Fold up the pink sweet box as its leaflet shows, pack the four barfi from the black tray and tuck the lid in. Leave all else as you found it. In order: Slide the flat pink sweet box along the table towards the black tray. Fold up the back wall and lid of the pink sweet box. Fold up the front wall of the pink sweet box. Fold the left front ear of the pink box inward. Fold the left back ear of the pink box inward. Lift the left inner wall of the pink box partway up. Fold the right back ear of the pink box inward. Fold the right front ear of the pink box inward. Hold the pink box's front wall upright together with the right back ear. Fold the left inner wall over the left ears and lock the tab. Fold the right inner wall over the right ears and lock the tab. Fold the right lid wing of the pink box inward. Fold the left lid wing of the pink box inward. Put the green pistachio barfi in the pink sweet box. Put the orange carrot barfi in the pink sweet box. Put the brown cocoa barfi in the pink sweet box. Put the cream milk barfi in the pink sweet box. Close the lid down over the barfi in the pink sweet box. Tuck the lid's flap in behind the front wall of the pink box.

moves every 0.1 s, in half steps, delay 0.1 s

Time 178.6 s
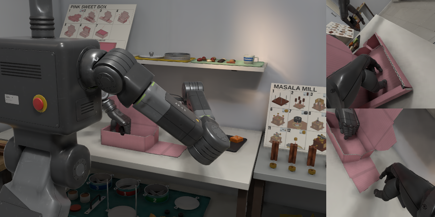C515 R520609566500600497490503599022t515521624i515573625m506543574r490540566l479539559e531581470 L453628598501600504408500538015t515476623i516435624m506456572r490460565l479460558e358565588

R508542498483518483500
R504550500483518475500
R500552502486516471500
R498534502489510479500
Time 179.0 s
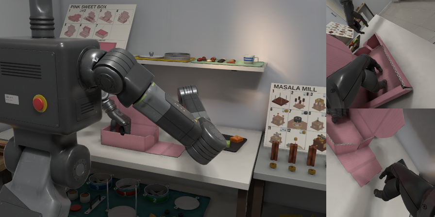C515 R523617565509598483505516599022t515521624i515573625m506543574r490540566l479539559e529583474 L453628598501600504408500538015t515476623i516435624m506456572r490460565l479460558e358565588

hold
hold
hold
R496522502498500496500
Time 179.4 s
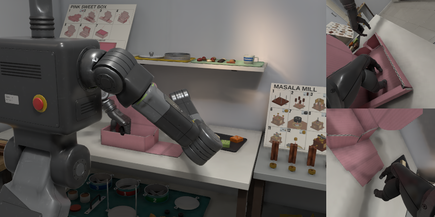C515 R523621565517596478512520597022t515521624i515573625m506543574r490540566l479539559e527585477 L453628598501600504408500538015t515476623i516435624m506456572r490460565l479460558e358565588

R492542504498500492500
R490540503498500494500
R494520504
R492512502
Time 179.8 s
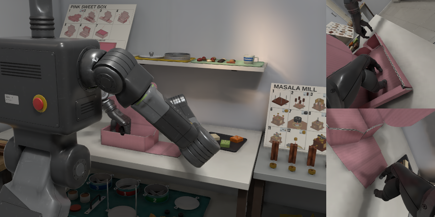C515 R522627565521595478512520597021t515521624i515571625m506543574r490540566l479539559e525587477 L453628598501600504408500538015t515476623i516435624m506456572r490460565l479460558e358565588

R488512501498500504500
R486510501500500506500
R486510503499498510500i501504501
R492510500503498518500i501505501
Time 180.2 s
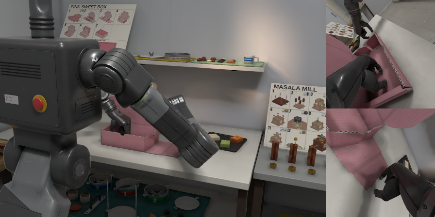C515 R521627566520596478513519597020t515521624i515569624m506543574r490540566l479539559e525588478 L453628598501600504408500538015t515476623i516435624m506456573r490460565l479460558e358565588

R498510498506498528500i501506502
R498510498510500535500i501507502
R498510498512498539500i501508502
R498512498510498541500
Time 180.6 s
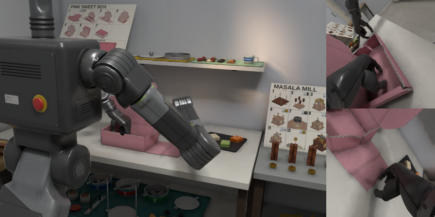C515 R521627566505599484510515598020t515521624i515569625m506543574r490540566l479539559e525587474 L453628598501600504408500538015t515476623i516435624m506456572r490460565l479460558e358565588

R498512498510496541500i502509501
R498512500508496541500i502509501
R496512500508496541500i502510501
R494512500506496538500
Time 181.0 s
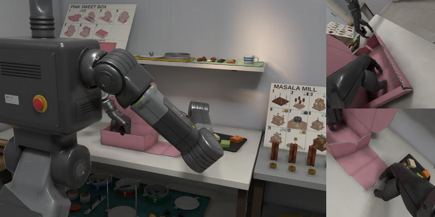C515 R522628566479598493506509599020t515521624i515570625m506543574r490540566l479539559e526587469 L453628598501600504408499538015t515476623i516435624m506456572r490460565l479460558e358565588

R492512502504496532500i502511502
R488510501503496520500i502511502
R486508501501498512500i502512502
R486504501503498512500
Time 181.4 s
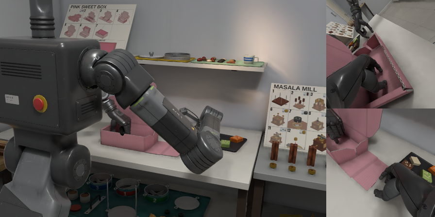C515 R522628566460592498504504600021t515521624i515570625m506543574r490540566l479539559e525587468 L453628598501600504408499538017t515478624i516435624m506456573r490460565l479460558e358565588

R484498503509500517500i501511501
R484490503515504517500i501510501
R482482505521506515500i501507500
R480472505528500510500i501504500
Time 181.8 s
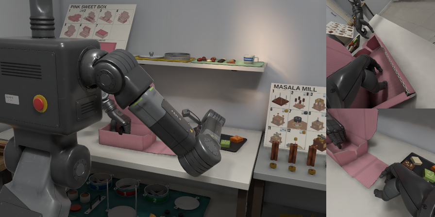C515 R520627566452588504506499600024t515521624i515578626m506543574r490540566l479539559e524589465 L453628598501600504408499538019t515479624i516434624m506456573r490460565l479460558e358565588

R478468505532492506500i501501500
R480464507532484502500i501500500
R479466509530476500500i501498500
R479466513526470497500i501497500
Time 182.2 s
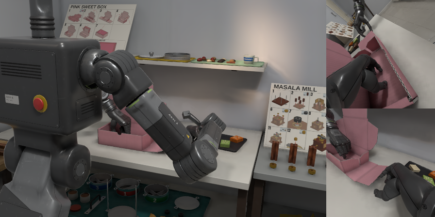C515 R517621567448583520503479598025t515521624i515579626m506543574r490540566l479539559e520592461 L453628598501600504408499538019t515479624i516434624m506456573r490460565l479460558e358565588

R479466515524468495500i501497500
R479470515522468493500i501497500
R479472515520468493500i500497500
R479476515518470493500
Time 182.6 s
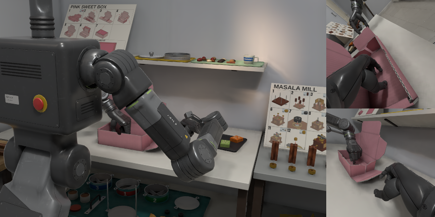C515 R514615569446581523483462591023t515521624i516575626m506543574r490540566l479539559e520593466 L453628598501600504408500538019t515479624i516434624m506456573r490460565l479460558e358565588

R479476517518470493500i500498500
R477478517521470491500
R475480519521470491500
R475486519519470491500
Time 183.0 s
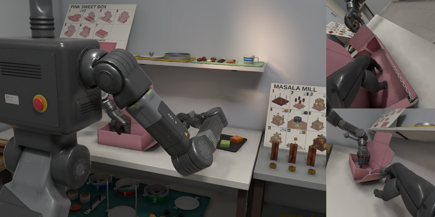C515 R510610572446581523462452579022t515521624i515572626m506543574r490540566l479539559e520593473 L453628598501600504408500538019t515479624i516434624m506456573r490460565l479460558e358565588

R475490519519470491500
R473492518517470489500
R473492520517470487500
R473494520517470487500i499501499
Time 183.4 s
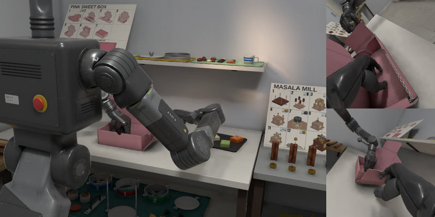C515 R505608576446581523443445562021t515521624i516572626m506543574r490540566l479539559e519592482 L453628598501600504408500538019t515479624i516434624m506456573r490460565l479460558e358565588

R473496520517470487500
R471500522517470489500
R471504522515472489500
R479506515510482493500i500502500
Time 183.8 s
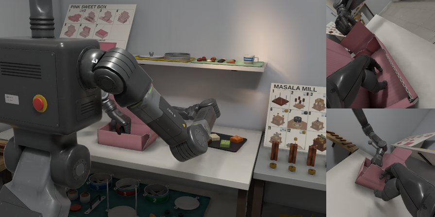C515 R499607580449583522428445541021t515521624i515571625m506543574r490540566l479539559e518589492 L453628598501600504408500538019t515479624i516434624m506456573r490460565l479460558e358565588

R492502506
R498500500i500502501
hold
hold
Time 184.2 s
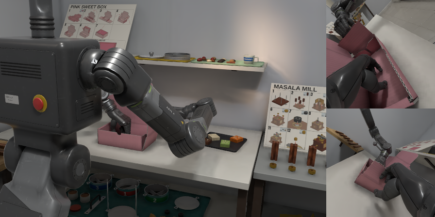C515 R497608582450584522423445532022t515521624i515573625m506543574r490540566l479539559e517589496 L453628598501600504408500538019t515479624i516433624m506456573r490460565l479460558e358565588

hold
R481500511500498500500
R463502522
R452504527498498500500
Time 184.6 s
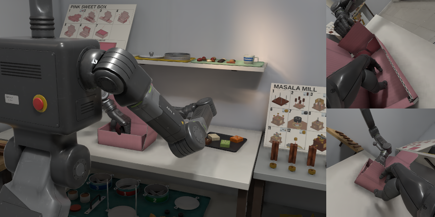C515 R496608582450584521423445532022t515521624i515573626m506543574r490540566l479539559e517589496 L453628598501600504408500538019t515479624i516434624m506456573r490460565l479460558e358565588

R454504525498498500500
R459506520500498498500
R459510518
R463514516498500496500i498506501
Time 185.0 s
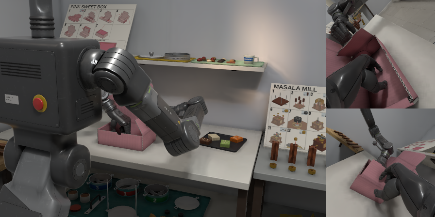C515 R487609587449584520422446531019t515521624i516568625m506543574r490540566l479539559e513590500 L453628598501600504408500538019t515479624i516434624m506456573r490460565l479460558e358565588

R467516514496500492500i498508501
R475514509491500479500
R484512505488500467500
R490512505486500461500
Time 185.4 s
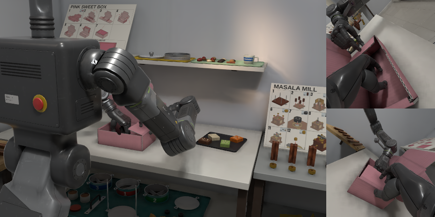C515 R481611590455588517419452532024t515520625i514574625m506543574r490540566l479539559e511590503 L453628598501600504408500538019t515479624i516433624m506456573r490460565l479460558e358565588

R490514505486500461500
R492516504486502463500
R492518504486500465500i500499500
R492518504486500465500t501503500
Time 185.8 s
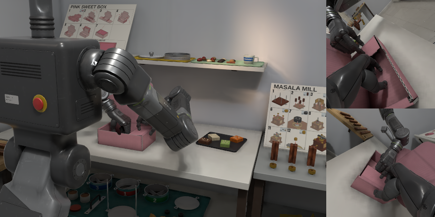C515 R480614590480598508409478536025t515520625i514575626m506543574r490540566l479539559e513586506 L453628598501600504408500538019t515479624i516433624m506456573r490460565l479460558e358565588

R492516504486500465500i501498500
R494516502486500465500
R496516502486500465500
R498516500486500465500t500503499i500498500
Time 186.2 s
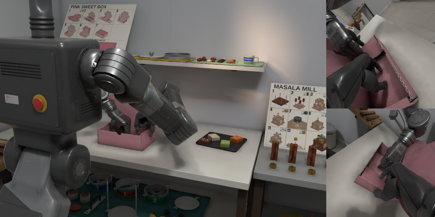C515 R480617590504600498407504537024t515520625i515574625m506543574r490540566l479539559e512583511 L453628598501600504408500538019t515479624i516433624m506456573r490460565l479460558e358565588

R502514498488500467500t500504499i500498500
R504510498491500477500
hold
Ri500499500
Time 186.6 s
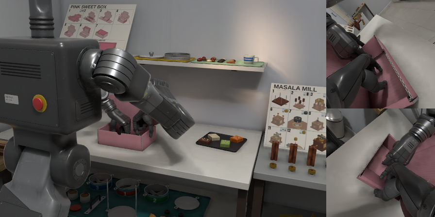C515 R480620590525596490410527535021t515522624i515573625m506543574r490540566l479539559e511580517 L453628598501600504408500538019t515479624i516433624m506456573r490460565l479460558e358565588

hold
Rt500501500
R504502498t500507499i501492499m500500499r500500499l500500499
R506502496500500502500t500506499m500500498r500500498
